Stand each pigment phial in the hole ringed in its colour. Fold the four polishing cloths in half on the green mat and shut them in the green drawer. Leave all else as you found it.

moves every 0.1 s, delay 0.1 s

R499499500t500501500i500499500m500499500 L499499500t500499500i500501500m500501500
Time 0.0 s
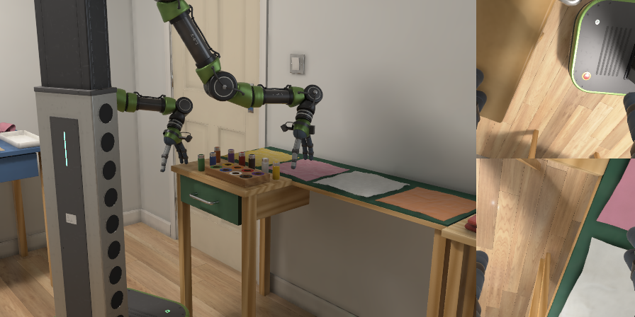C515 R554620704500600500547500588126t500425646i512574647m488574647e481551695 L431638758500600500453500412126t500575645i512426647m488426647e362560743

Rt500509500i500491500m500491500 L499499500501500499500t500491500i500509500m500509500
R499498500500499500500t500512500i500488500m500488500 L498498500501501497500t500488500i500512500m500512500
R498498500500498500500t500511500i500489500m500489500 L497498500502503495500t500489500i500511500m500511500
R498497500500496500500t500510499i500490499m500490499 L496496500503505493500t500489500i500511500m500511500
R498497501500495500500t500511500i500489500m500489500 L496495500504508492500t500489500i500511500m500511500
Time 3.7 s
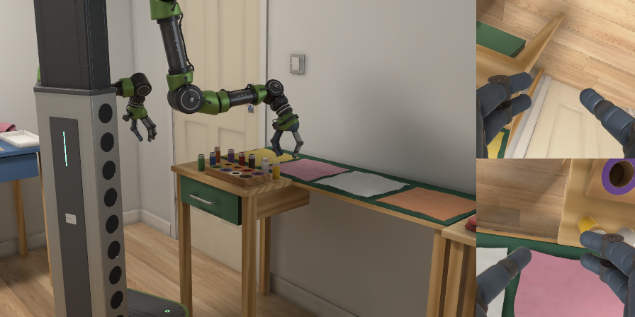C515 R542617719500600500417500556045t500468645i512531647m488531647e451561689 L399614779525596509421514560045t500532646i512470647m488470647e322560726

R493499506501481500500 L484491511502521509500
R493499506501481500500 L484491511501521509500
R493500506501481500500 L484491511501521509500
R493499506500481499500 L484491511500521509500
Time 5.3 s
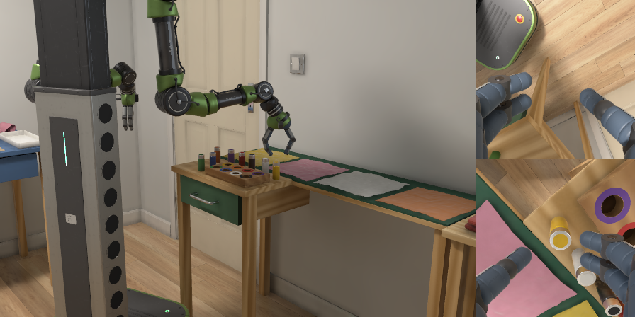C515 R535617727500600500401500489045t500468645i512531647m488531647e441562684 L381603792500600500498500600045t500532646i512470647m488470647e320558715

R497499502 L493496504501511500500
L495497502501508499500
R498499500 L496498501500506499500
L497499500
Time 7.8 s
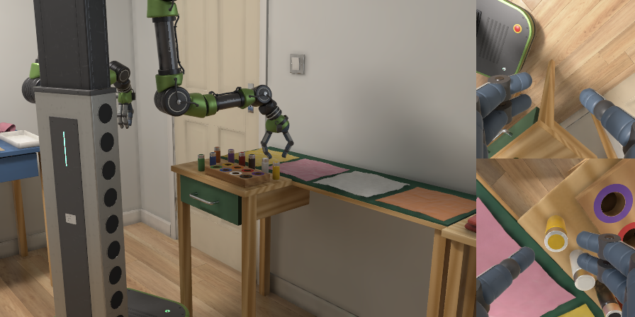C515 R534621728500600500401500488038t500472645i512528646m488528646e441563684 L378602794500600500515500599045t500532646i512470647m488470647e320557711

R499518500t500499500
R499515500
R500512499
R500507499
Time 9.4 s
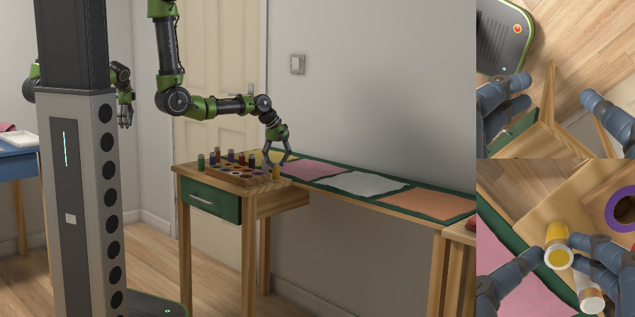C515 R534628728500600500401500488021t500481646i512520646m488520646e441563684 L378602794500600500515500599045t500532646i512470647m488470647e320557711

Rt500501499i500499500m500499500
Rt500506498i500496499m500496499
Rt500510495i500493497m500493497
Rt500513495i500490497m500491497
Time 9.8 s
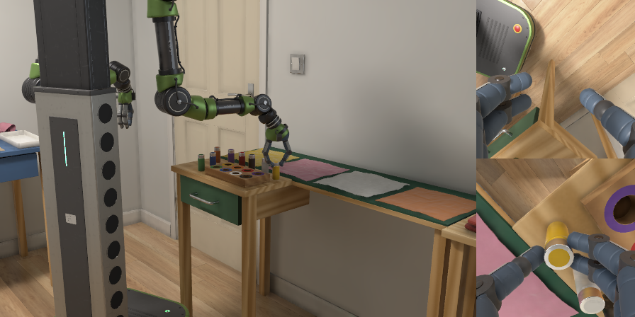C515 R534628728500600500401500488019t500483645i512519647m488519647e441563684 L378602794500600500515500599045t500532646i512470647m488470647e320557711

Rm500491497
Ri500490497m500490497
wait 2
R499497500
R499493500
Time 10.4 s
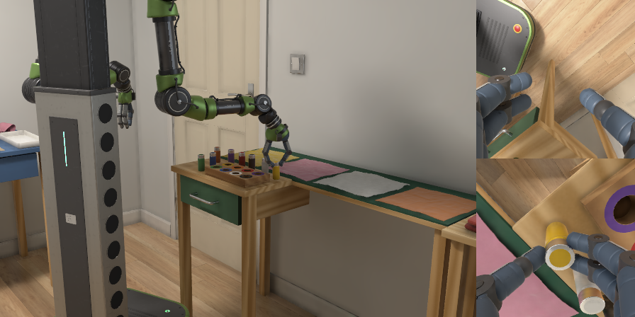C515 R534629728500600500401500488017t500484645i512519646m488519646e441563684 L378602794500600500515500599045t500532646i512470647m488470647e320557711

R499486500
R499480499
R497472499
R494467499
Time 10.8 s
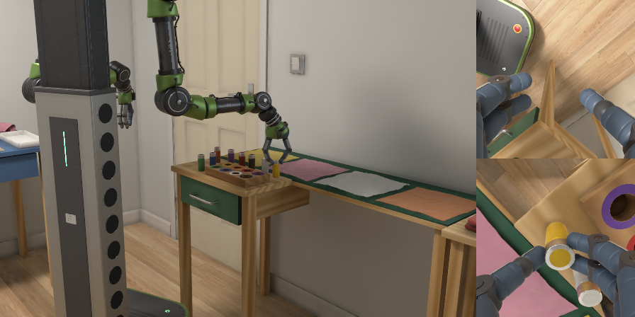C515 R534625728500600500401500488017t500484645i512519646m488519646e441563684 L378602794500600500515500599045t500532646i512470647m488470647e320557711

R485467499
R476472499
R466481499
R461489499
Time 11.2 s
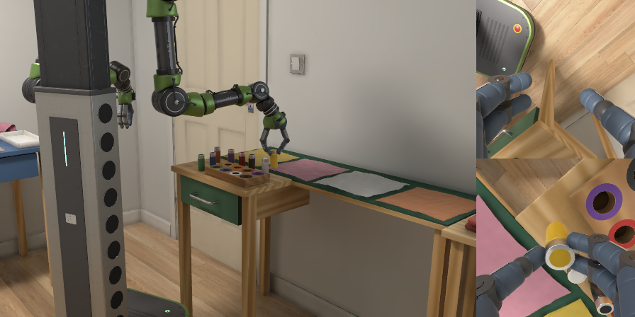C515 R531616728501600500401501488017t500484645i512519646m488519646e438563682 L378602794500600500515500599045t500532646i512470647m488470647e320557711

R458495500
R457498503
R458499509
R460499515
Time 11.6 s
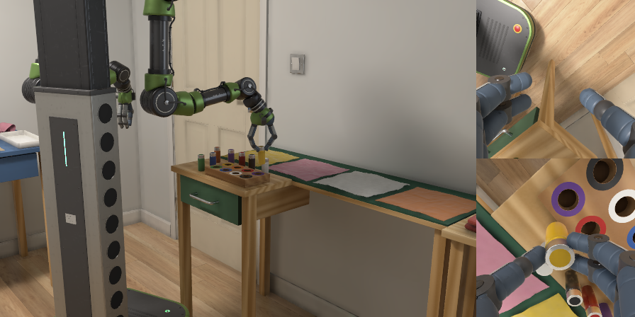C515 R518613728501600500401501488017t500484645i512519646m488519646e430562677 L378602794500600500515500599045t500532646i512470647m488470647e320557711

R463499521
R466500526
R468500529500501501500
R470500530
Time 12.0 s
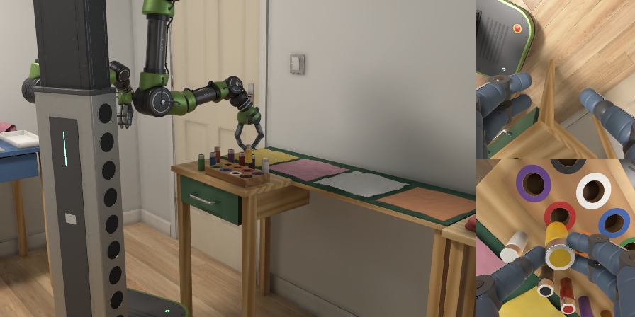C515 R506613734501600500401501488017t500484645i512519646m488519646e427561672 L378602794500600500515500599045t500532646i512470647m488470647e320557711

R470499531
R470500531
R471501530
R472503528
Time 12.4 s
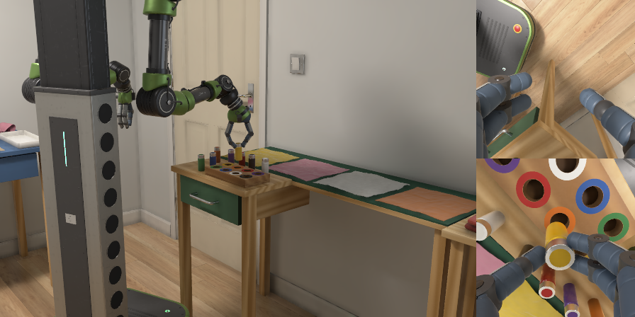C515 R497613744500600500401500489017t500484645i512519646m488519646e430562671 L378602794500600500515500599045t500532646i512470647m488470647e320557711

R477508523
R482512518
R489512511
R494510506
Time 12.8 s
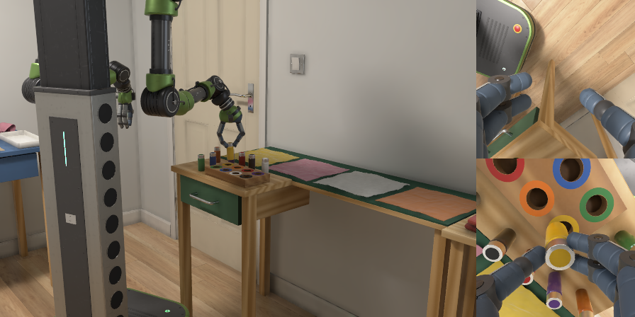C515 R489615752500600500401500489017t500484645i512519646m488519646e433562673 L378602794500600500515500599045t500532646i512470647m488470647e320557711

R498506502
R499503500
Rt500510496i500489496
hold
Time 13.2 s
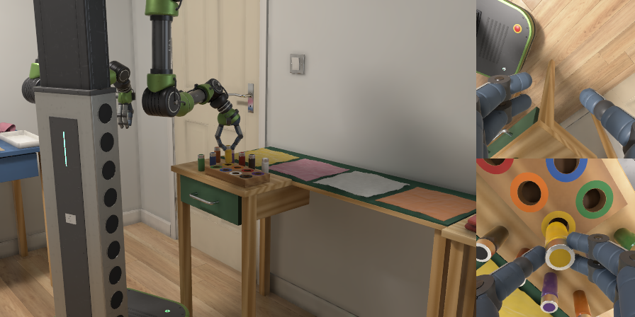C515 R488618753500600500401500489017t500484645i512519646m488519646e433562674 L378602794500600500515500599045t500532646i512470647m488470647e320557711

hold
R500500499500500501500
R500501499500500503500
R500502499500499504500
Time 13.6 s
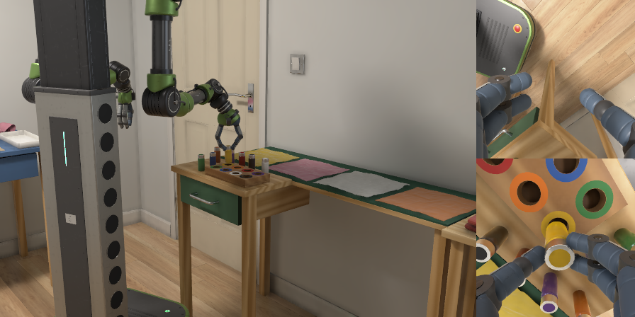C515 R488618753500600500401500489017t500484645i512518646m488518646e433562673 L378602794500600500515500599045t500532646i512470647m488470647e320557711

R500504499
R500505499
R500506499500500501500
R499506499
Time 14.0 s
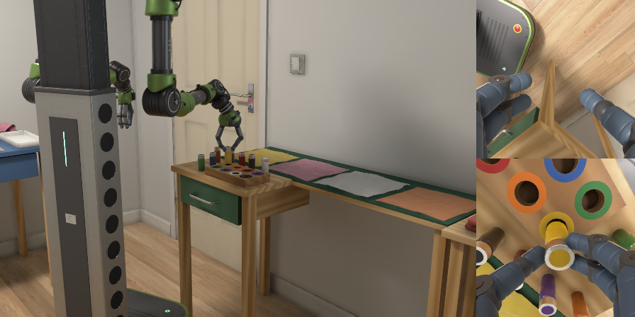C515 R488619753496600500401496488017t500484645i512518646m488518646e434562674 L378602794500600500515500599045t500532646i512470647m488470647e320557711

R499507499
R499507499
R500507499
R500506499
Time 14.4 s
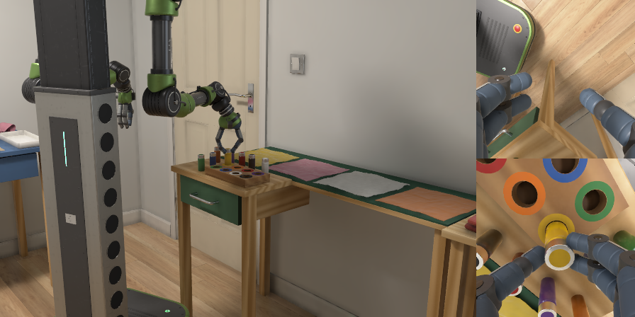C515 R488622753496600500401496488017t500484645i512518646m488518646e434562674 L378602794500600500515500599045t500532646i512470647m488470647e320557711

R500506499
R500506499
R499507500
R499507500
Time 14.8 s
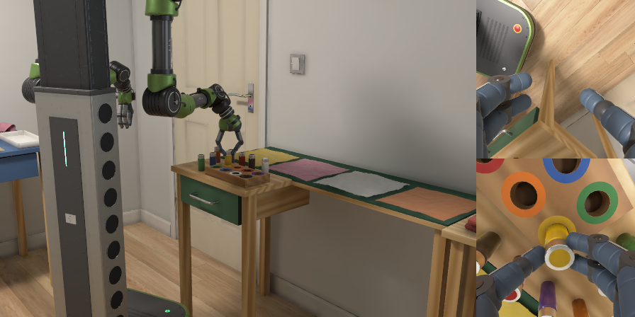C515 R488624753496600500401496488017t500484645i512518646m488518646e434562674 L378602794500600500515500599045t500532646i512470647m488470647e320557711

R499507500
R500506499
R500506499
R500506499
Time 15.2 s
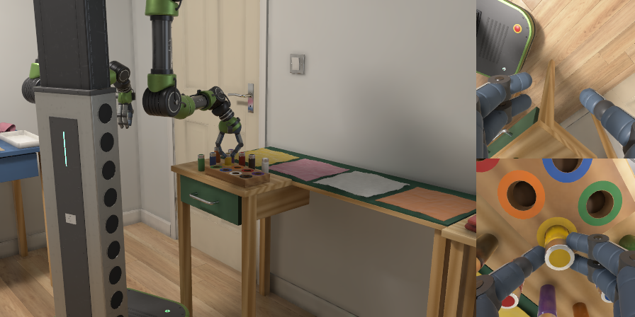C515 R488626753496600500401496488017t500484645i512518646m488518646e434562675 L378602794500600500515500599045t500532646i512470647m488470647e320557711

R499505499
R499499499
hold
hold
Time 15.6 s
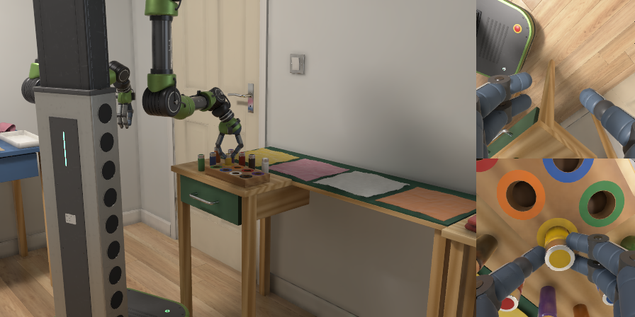C515 R488627753496600500401496488017t500484644i512518646m488518646e434562675 L378602794500600500515500599045t500532646i512470647m488470647e320557711

hold
hold
hold
Rt500506498i500494498m500494498
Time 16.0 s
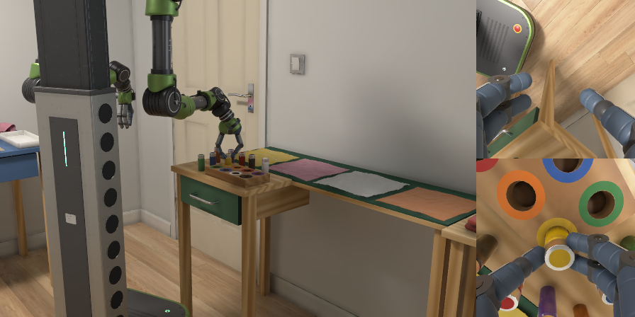C515 R488627753496600500401496488017t500484645i512518646m488518646e434562675 L378602794500600500515500599045t500532646i512470647m488470647e320557711

Rt500501500i500499500m500499500
Rt500499500i500501500m500501500
Rt500498500i500503500m500503500
Rt500497500i500504500m500504500
Rt500492500i500506500m500506500
Rt500490500i500508500m500508500
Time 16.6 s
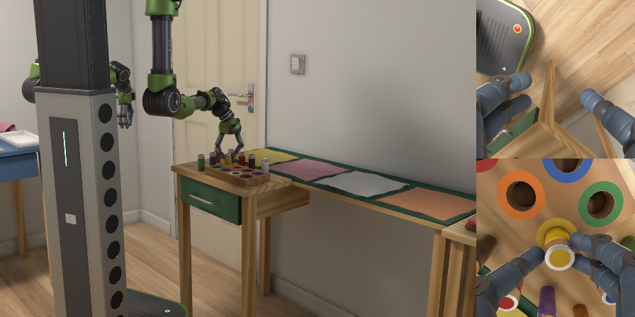C515 R488627753496600500401496488024t500481645i512522646m488522646e434562675 L378602794500600500515500599045t500532646i512470647m488470647e320557711

Ri500506500m500506500
hold
hold
Rt500499500
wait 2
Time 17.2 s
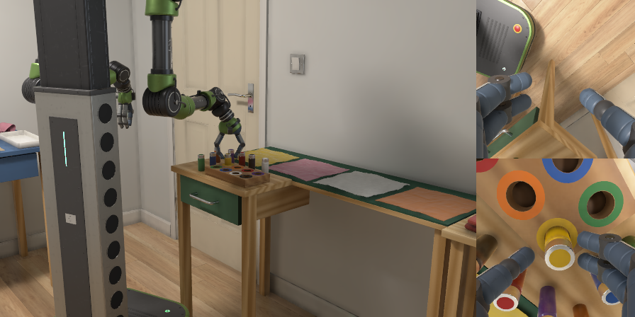C515 R488627753496600500401496488040t500471645i512528646m488528646e434562675 L378602794500600500515500599045t500532646i512470647m488470647e320557711

R500497499
R500493499
R500486499
R500479500500500499500
R499472504
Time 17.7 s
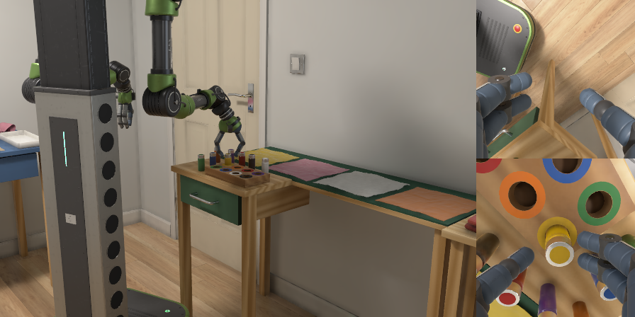C515 R488624753496600500401496488040t500471645i512528646m488528646e434562675 L378602794500600500515500599045t500532646i512470647m488470647e320557711

R497469508
R494473518
R491480527500500499500
R489489535
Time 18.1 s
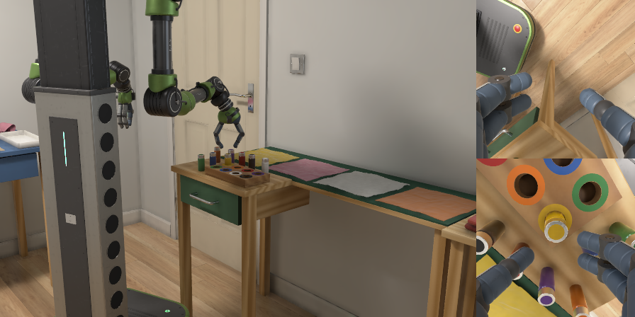C515 R487616756497600500401497488040t500471645i512528646m488528646e434562676 L378602794500600500515500599045t500532646i512470647m488470647e320557711

R487494539
R487498540
R487499540
R487499540501500499500
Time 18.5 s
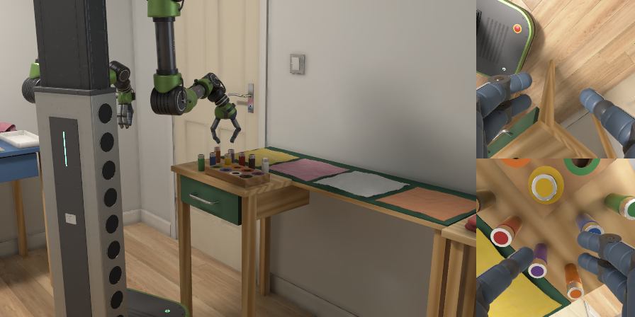C515 R483614769498600500401498488040t500471645i512528646m488528646e438563684 L378602794500600500515500599045t500532646i512470647m488470647e320557711

R487499539
R487499540
R487500539
R487505538500500499500
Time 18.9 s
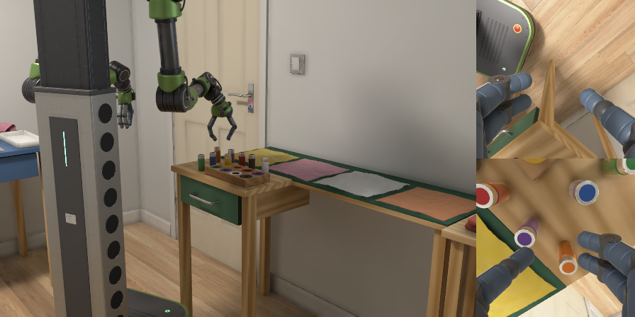C515 R479614782499600500401499488040t500471645i512528646m488528646e441562694 L378602794500600500515500599045t500532646i512470647m488470647e320557711

R488511534
R491521526
R494528516
R497531507
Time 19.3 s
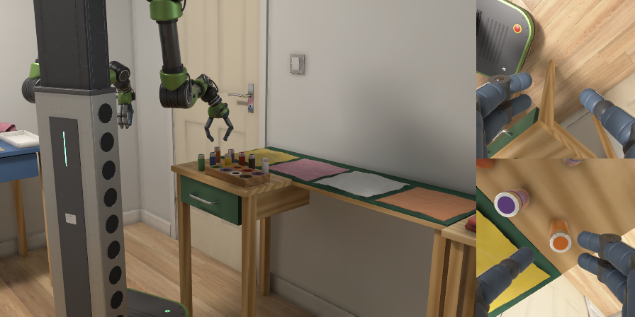C515 R476618792500600499401500488040t500471645i512528646m488528646e442560705 L378602794500600500515500599045t500532646i512470647m488470647e320557711

R499529502501501499500
R500523500
R500516499
hold
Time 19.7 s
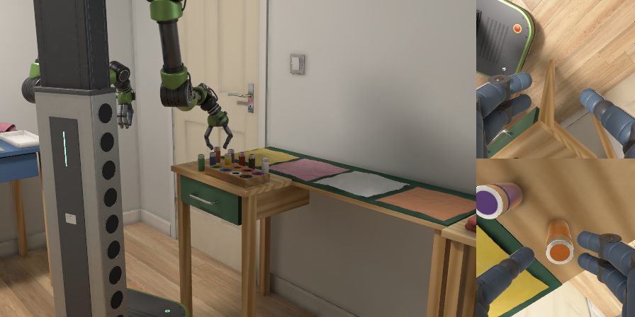C515 R475627793500600500401500489040t500471645i512528646m488528646e442559707 L378602794500600500515500599045t500532646i512470647m488470647e320557711

hold
hold
hold
Rt500504500i500496500m500495500
hold
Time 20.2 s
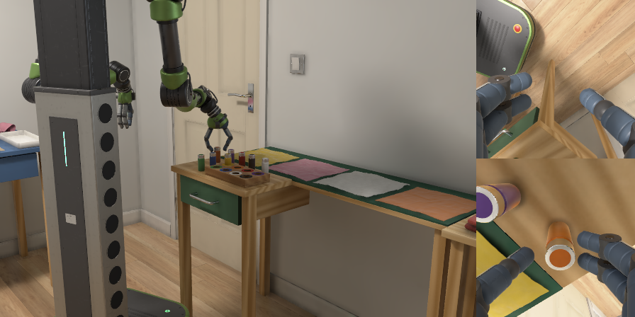C515 R475629793500600500401501489040t500471645i512528646m488528647e442559707 L378602794500600500515500599045t500532646i512470647m488470647e320557711

Ri500496500
Rt500504500i500496500m500495500
Ri500496500m500495500
Rt500504500i500496500m500495500
